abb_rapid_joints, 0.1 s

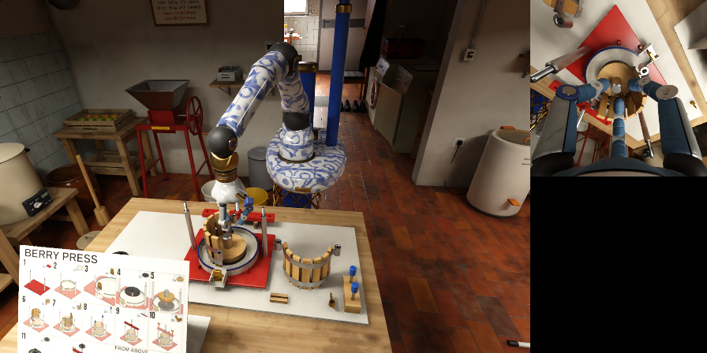R joints 7 36 -16 87 12 58 45, 556 -153 1000, 1 1 -100, 33 -94 -1, 31, tips 0 -24 147, 20 12 146, -20 12 147. Torso joints 580. Base. Camera 1187 55 1545, -84 -14 -52, -15 99 -3
MoveAbsJ [6.7,36.3,-15.7,86.9,11.7,58.2,45.2], vmax, fine, tool0;
g_MoveTo 31.4;
Set_thumb [0.0,-23.7,146.8];
Set_index [20.5,11.9,146.4];
Set_middle [-20.4,12.1,146.8];
Set_torso [580.4];
Set_base [0.0,0.0,0.0];

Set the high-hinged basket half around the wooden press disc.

MoveAbsJ [2.5,36.6,-12.7,85.9,9.7,58.5,41.9], vmax, fine, tool0;
g_MoveTo 31.5;
Set_thumb [0.0,-23.5,146.8];
Set_index [20.4,12.5,147.1];
Set_middle [-20.6,12.2,147.0];
Set_base [0.1,0.0,0.0];
